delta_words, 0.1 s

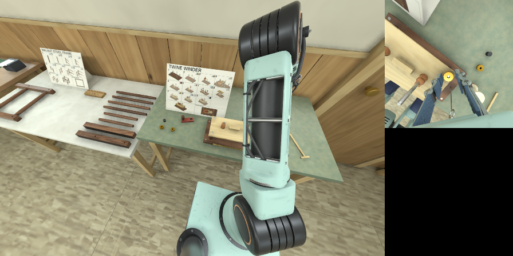R 368 583 444, -1 100 0, 76 1 65, 37. Base. Camera 692, 0 82 57, 100 0 0

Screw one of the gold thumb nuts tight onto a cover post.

R ccw 29 tipleft 1 B500500500
